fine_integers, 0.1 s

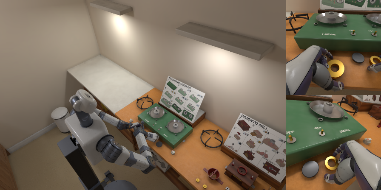R 521 -39 875, 26 22 -94, 65 -76 0, 39, tips 15 10 125, 15 83 125, 6 44 74, -10 40 66, -22 39 59. L 489 103 874, 21 -56 -80, -94 -35 0, 52, tips 15 -1 124, 15 -93 126, 6 -44 74, -10 -40 66, -21 -40 59. Base. Camera -112 -878 2323, 43 62 -66, 76 -64 -11
52114,-3905,87505,-27962,-10333,-4945,3852,1516,977,12458,1488,8265,12537,624,4393,7389,-978,4035,6566,-2162,3920,5914,48896,10289,87387,22062,-15318,7248,5206,1507,-102,12449,1475,-9265,12565,614,-4352,7419,-1014,-3994,6598,-2117,-3953,5929,0,0,0

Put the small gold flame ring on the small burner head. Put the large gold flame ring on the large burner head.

52108,-3946,87397,-27983,-10324,-4932,4091,1486,833,12458,1489,8500,12536,625,4370,7485,-982,4034,6575,-2119,3875,5890,48919,10331,87377,22072,-15308,7237,5198,1512,-50,12449,1541,-9279,12538,616,-4306,7386,-1021,-4035,6563,-2086,-3957,5935,0,10,-2
